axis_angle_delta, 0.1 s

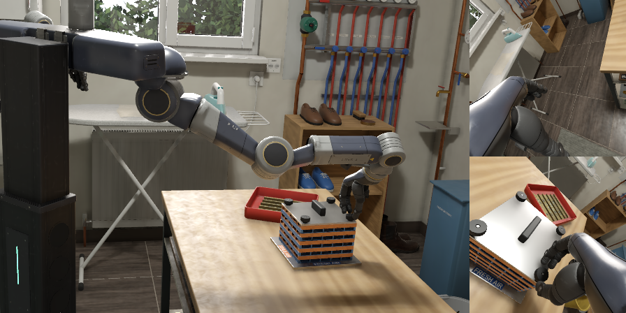R 468 -573 150, 0 0 -100, 62 79 0, 28, tips 15 26 124, 24 69 125, 6 69 125, -10 40 66, -21 40 59. L 336 357 364, 0 0 -100, -100 0 0, 96, tips 15 12 123, 21 -106 124, 4 -106 125, -13 -107 122, -28 -104 102. Base. Camera -1060 -1127 746, 82 50 -28, 54 -84 6

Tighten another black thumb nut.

right position: 0.0 0.0 -0.8; gripper: 2.9; thumb: 0.0 0.1 0.0; index: 0.0 -0.2 0.0; middle: 0.0 -0.2 0.0; ring: 0.0 0.0 0.0; little: 0.0 0.0 0.0
left position: 0.0 0.0 0.0; rotation: -1.00 -0.02 0.01 0.1
base: 0.0 0.0 0.0
